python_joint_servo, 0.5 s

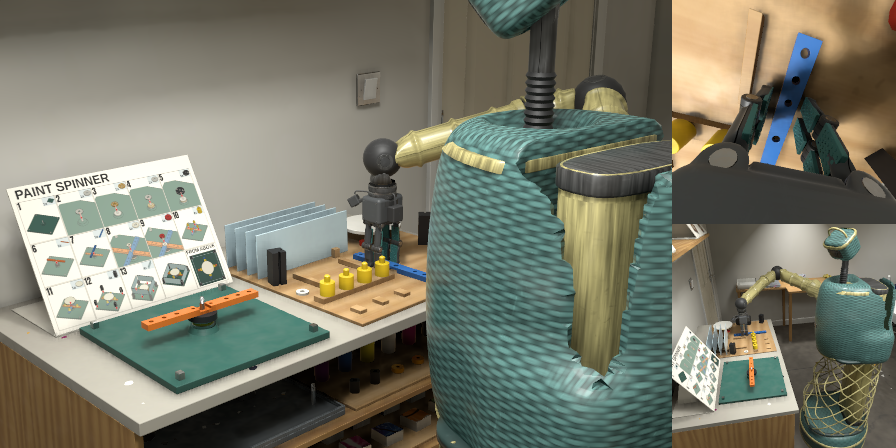R joints 106 51 66 112 95 75 -130, 690 -231 29, 0 0 -100, 13 -99 0, 40. Torso joints 613. Base. Camera -879 1062 731, 77 -57 -29, -60 -80 -1
arm.servo_j([1.842, 0.893, 1.144, 1.951, 1.658, 1.312, -2.262])
arm.gripper.move(0.040)
torso.move(0.613)
base.move(0.000, 0.000, 0.000)

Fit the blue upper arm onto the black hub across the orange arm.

arm.servo_j([1.841, 0.892, 1.144, 1.950, 1.658, 1.311, -2.263])
arm.gripper.move(0.014)
